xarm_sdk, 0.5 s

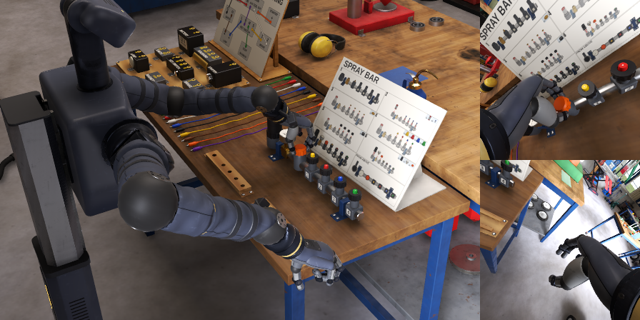R 335 -467 982, 1 1 -100, 98 -18 1, 48, tips 15 15 125, 24 78 125, 6 78 126, -10 40 66, -21 39 59. L 614 56 941, 1 0 -100, -100 -8 -1, 28, tips 14 -25 124, 24 -68 125, 6 -68 125, -11 -43 56, -22 -41 51. Base. Camera -232 -1348 1985, 35 76 -55, 89 -45 -5
right.set_servo_cartesian([335.1, -467.0, 982.4, 179.6, -0.4, 79.7])
right.set_gripper_position(424)
right.move_thumb(15.2, 15.3, 124.7)
right.move_index(23.7, 78.1, 125.4)
right.move_middle(6.4, 78.3, 125.6)
right.move_ring(-9.6, 40.3, 65.7)
right.move_little(-21.0, 39.4, 59.3)
left.set_servo_cartesian([614.4, 56.2, 941.1, -179.5, 0.1, -85.3])
left.set_gripper_position(244)
left.move_thumb(14.3, -25.1, 124.2)
left.move_index(23.6, -67.6, 124.8)
left.move_middle(6.1, -67.8, 124.8)
left.move_ring(-10.5, -43.3, 56.0)
left.move_little(-21.9, -41.5, 50.9)
base.move(0.0, 0.0, 0.0)

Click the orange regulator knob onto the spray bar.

right.set_servo_cartesian([337.3, -467.2, 981.7, 179.7, -0.4, 79.7])
right.set_gripper_position(421)
right.move_thumb(14.9, 15.7, 124.9)
right.move_index(23.6, 77.4, 125.4)
right.move_ring(-9.7, 40.5, 65.7)
right.move_little(-20.7, 39.4, 59.3)
left.set_servo_cartesian([613.4, 56.2, 923.5, -180.1, 0.2, -85.3])
left.set_gripper_position(113)
left.move_thumb(20.1, -66.1, 105.7)
left.move_index(20.7, -46.1, 117.1)
left.move_middle(5.2, -47.6, 116.2)
left.move_ring(-10.3, -43.0, 56.2)
left.move_little(-21.1, -40.6, 51.7)
